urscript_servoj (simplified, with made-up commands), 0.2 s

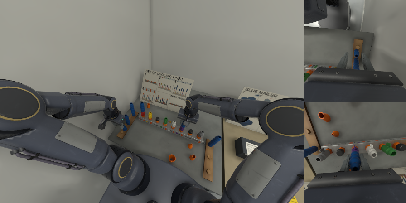R joints -25 40 3 101 -25 51 45, 431 -28 138, 0 0 -100, 0 100 0, 29. L joints 1 -5 -29 134 -29 44 -10, 241 356 151, 0 0 -100, -1 100 0, 42. Torso joints 582. Base. Camera 41 32 743, 60 26 -75, 40 -92 0
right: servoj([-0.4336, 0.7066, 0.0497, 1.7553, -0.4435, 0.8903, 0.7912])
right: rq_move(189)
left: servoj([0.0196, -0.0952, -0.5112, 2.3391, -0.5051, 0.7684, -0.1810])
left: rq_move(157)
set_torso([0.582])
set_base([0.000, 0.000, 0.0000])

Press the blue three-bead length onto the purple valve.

right: servoj([-0.4321, 0.7148, 0.0449, 1.7662, -0.4481, 0.8722, 0.7946])
right: rq_move(254)
left: servoj([0.0177, -0.1008, -0.5078, 2.3360, -0.5049, 0.7778, -0.1792])
set_torso([0.580])
set_base([0.000, 0.000, 0.0005])
